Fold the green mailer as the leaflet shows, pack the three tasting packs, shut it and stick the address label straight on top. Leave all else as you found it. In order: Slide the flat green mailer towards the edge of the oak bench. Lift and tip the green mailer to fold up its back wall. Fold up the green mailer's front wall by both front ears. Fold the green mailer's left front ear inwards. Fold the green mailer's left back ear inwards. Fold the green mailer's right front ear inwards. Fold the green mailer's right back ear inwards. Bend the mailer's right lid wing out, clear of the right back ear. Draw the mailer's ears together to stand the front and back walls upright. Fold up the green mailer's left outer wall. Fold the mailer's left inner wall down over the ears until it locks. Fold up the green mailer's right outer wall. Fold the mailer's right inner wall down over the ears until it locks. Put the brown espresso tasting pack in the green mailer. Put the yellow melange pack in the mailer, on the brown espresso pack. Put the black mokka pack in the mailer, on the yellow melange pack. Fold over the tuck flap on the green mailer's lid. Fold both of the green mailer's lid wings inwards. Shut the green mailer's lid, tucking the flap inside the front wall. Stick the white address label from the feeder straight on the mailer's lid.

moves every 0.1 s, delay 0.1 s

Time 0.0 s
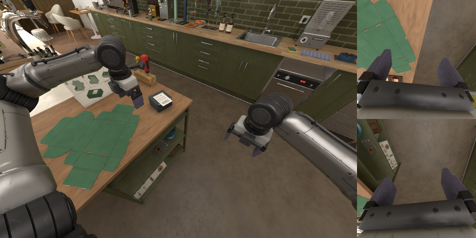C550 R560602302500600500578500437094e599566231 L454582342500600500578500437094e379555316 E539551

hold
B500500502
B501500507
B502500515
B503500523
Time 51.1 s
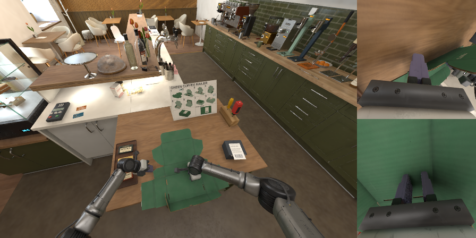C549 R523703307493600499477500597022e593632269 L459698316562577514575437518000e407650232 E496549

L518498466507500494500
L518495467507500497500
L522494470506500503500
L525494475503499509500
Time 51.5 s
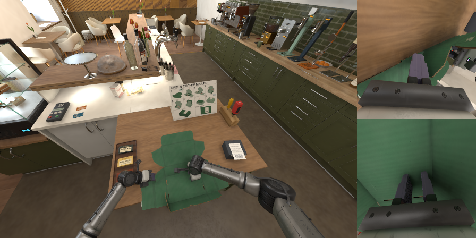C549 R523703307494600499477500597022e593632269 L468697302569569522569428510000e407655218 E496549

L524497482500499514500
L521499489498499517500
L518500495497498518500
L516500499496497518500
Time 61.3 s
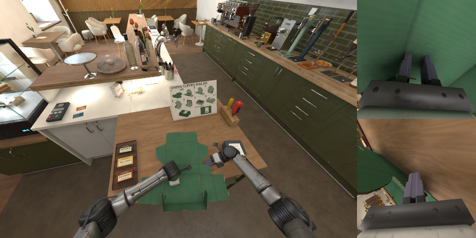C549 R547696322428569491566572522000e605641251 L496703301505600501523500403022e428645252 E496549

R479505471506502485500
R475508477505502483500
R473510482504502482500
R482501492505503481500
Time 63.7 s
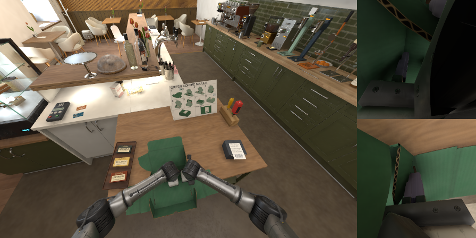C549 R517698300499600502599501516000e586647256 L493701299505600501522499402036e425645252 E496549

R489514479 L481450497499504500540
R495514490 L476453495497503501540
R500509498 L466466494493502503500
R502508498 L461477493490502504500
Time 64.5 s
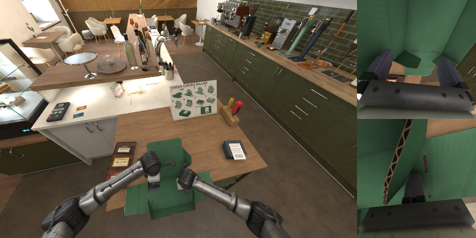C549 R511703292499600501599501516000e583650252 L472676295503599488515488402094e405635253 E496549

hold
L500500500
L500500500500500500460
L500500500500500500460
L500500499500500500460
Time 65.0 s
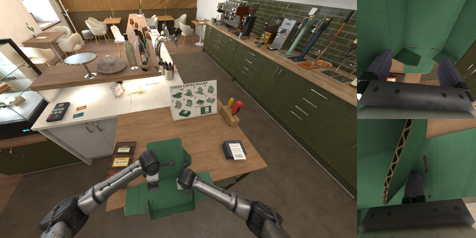C549 R511703292499600501599501516000e583650252 L471675295502599486515486402094e405635253 E496549

hold
L501501500500500500460
L501500500500500500460
L500500500500500500460
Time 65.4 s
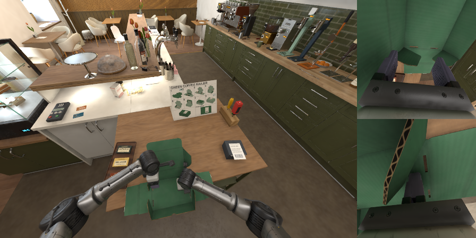C549 R511703292499600501599501516000e583650252 L471675295502599486516486402067e405635253 E496549

L500500500500500500464
hold
hold
hold
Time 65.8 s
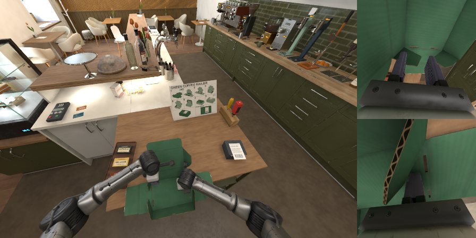C549 R511703292499600501599501516000e583650252 L471675295502599486516486402035e405635253 E496549

hold
L501501499501500500500
L503504498503499499500
L506510497505499498500
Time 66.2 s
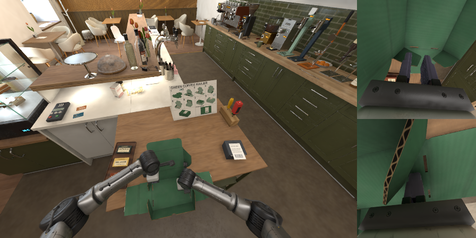C549 R511703292499600501599501516000e583650252 L471675295502599486515486402022e405635253 E496549

L510522497509499497500
L512533496511498497500
L509543497508498498500
L504547499
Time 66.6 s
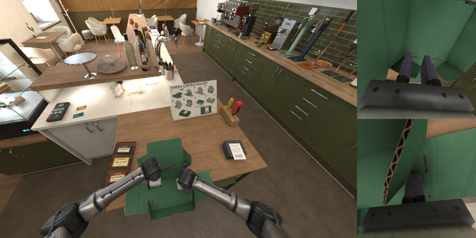C549 R511703292499600501599501516000e583650252 L474684294505600498517497402022e405639248 E496549

L501540499
L500529498
L500518499
R504506499 L501509499
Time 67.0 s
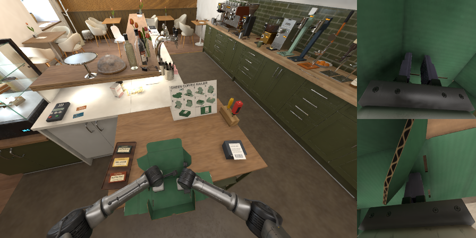C549 R511703292499600501599501516000e583650252 L475700294506600501518500402022e408644244 E496549

R506506500 L503505500
R510506502 L507505501
R516506505499500499500 L513505504500499499500
R523506507 L519505506
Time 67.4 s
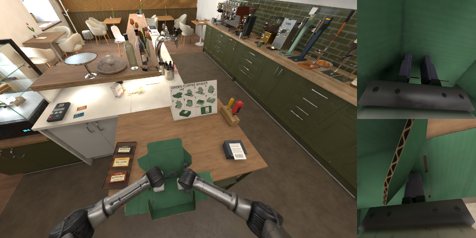C549 R512703292499600501599501516000e584650252 L476703294505600501518500402022e410644244 E496549

R526506508498500499500 L523505505501499499500
R526507508497500499500 L522505504500499499500
R525506508 L522505504500499499500
R525507508498500499500e513493503 L522505505500498499500
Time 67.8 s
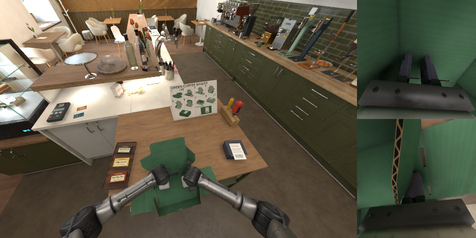C549 R519703295499600502598501519000e590648252 L483703297505600501520500402022e416645247 E496549

R523507508497500499500 L522505505
R522507507497500499500 L522505505501499498500
R521507507496500499500 L520505505501499498500
R520506505 L519505504500499498500
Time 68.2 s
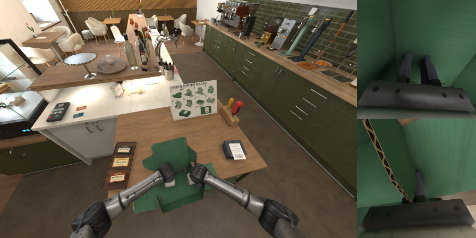C549 R526703299499600503598500520000e595646252 L490703299504600501522500402022e424645250 E496549

R517506504497500499500 L517505502500499498500
R513506502 L512505501
L507505500
R506506500
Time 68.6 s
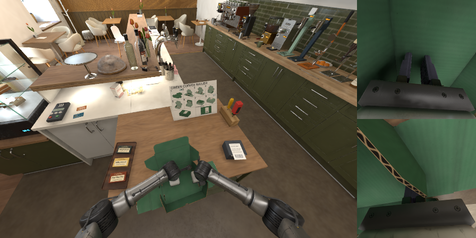C549 R532703301499600501598501521000e598644252 L496703301505600501523500403022e429646252 E496549

hold
hold
R503501499500498499500
R501496500500496499500
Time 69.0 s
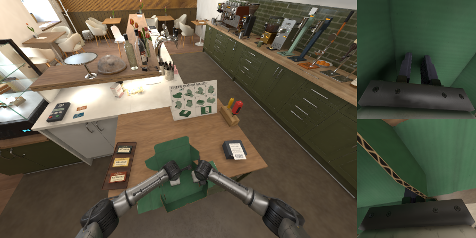C549 R533703301499600500598501521000e598644253 L496703301505600501523500403022e429645252 E496549

R497487501500495499500
R493476501500493499530 L502505498
R493465500500494500500
R496457499500497500540
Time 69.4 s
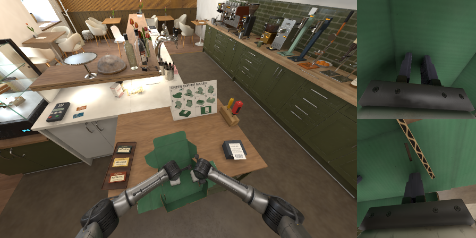C549 R531697302500600500596500528000e598643255 L496703301505600501523500403022e429645252 E496549

R499452502499497501500
R499451508499496502500
R499457521497491504500 L501501498
R498466534496487507500 L500498498500499499500
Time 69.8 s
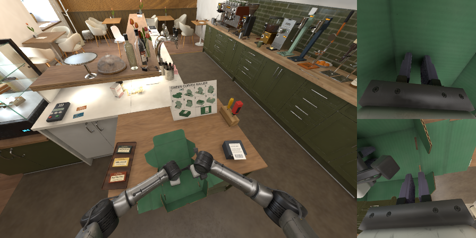C549 R529677303498600500594502534016e600637260 L496703301505600502523500403022e429646252 E496549

R498471541496485509500 L495494500500498499500
R497473542496484509500 L487491501500497500500
R497474542496484509500 L481495501500496500500
R497474541496484509500 L479500500500495500500
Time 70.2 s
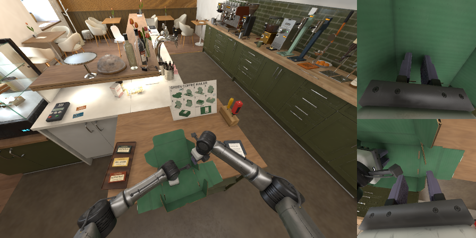C549 R528663320487599492584515553040e596629271 L494700301506600502526500403022e426645252 E496549

R498475540496484509500 L485507499500496500500
R498477537496485508500 L493511499
R499483528498489506500 L499510499
R499489517499494504500 L501507499
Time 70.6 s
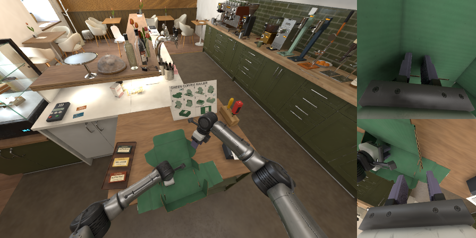C549 R527652337477595481566530569040e587619282 L488703301506600502531500405022e422646249 E496549

R501496507500497501500
R501499502500499500500
R501501500
hold
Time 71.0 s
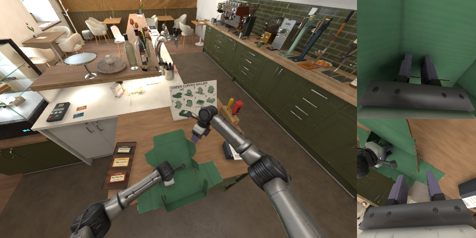C549 R527649342475594478560533573040e584615284 L488703301505600502531500405022e422646249 E496549

R500502500
R498508500498499497500
R495517500496499495500
R492525498495499495500
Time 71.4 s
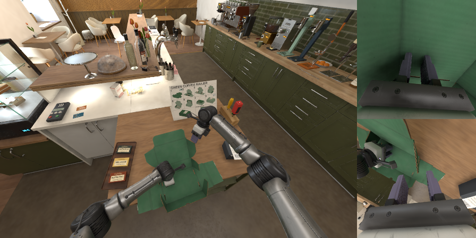C549 R527651342477595477560533573040e583615285 L488703301505600502531500405022e422646249 E496549

R492531496496499496500
R493531494498499497500
R495526492499499499460
R497519494500500500500
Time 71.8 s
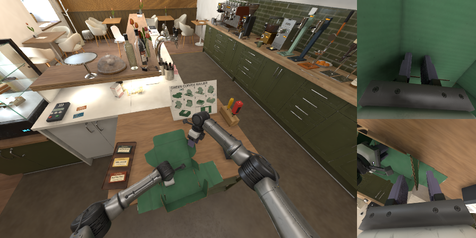C549 R523663340483594471561533572040e575618285 L488703301505600502531500405022e422646249 E496549

R499512496
hold
R501501499
R502499499501498501500
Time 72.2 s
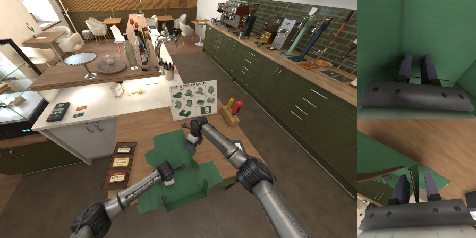C549 R522669338483594471561533572032e575621283 L488703301505600502531500405022e422646249 E496549

R503499497503495504500
R505498494505492507500
R505497491507489508500e523505492
R505497491507487509500
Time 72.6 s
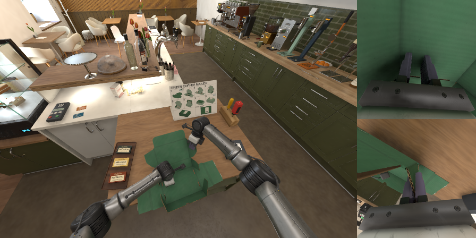C549 R523668337479594474554533577002e579622282 L488703301505600502531500405022e422646249 E496549

R505498492506486509500
R505499493506485508500
R504499494505485508500
R504500495504484507500
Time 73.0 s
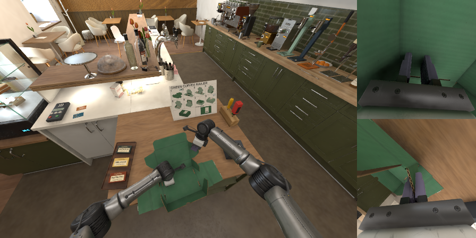C549 R525667334471593479533531589002e587624278 L488703301505600502531500405022e422646249 E496549

R503500496504484507500
R502500497503483506500
R501501499503483506500
R501501500502483505500
